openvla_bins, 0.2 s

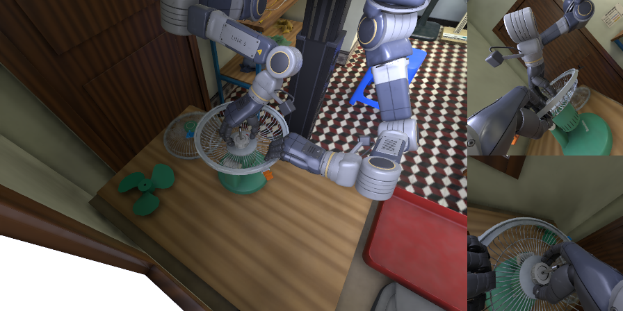R 23 -51 631, 8 57 82, -97 23 -7, 49, tips 15 15 125, 24 79 126, 6 79 126, -10 43 57, -22 42 52. L 116 -4 586, -48 21 85, 67 72 20, 0, tips 16 -37 124, 21 -49 124, 5 -50 124, -12 -52 123, -27 -64 109. Base. Camera 686, -8 -57 -82

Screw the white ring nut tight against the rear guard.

128 128 128 128 125 124 138 128 128 128 128 128 128 128 128 128 128 127 130 128 127 129 128 128 128 128 128 128 0 128 128 128 128 128 128 128 128 128 128 128 128 128 128 128 128 128 128
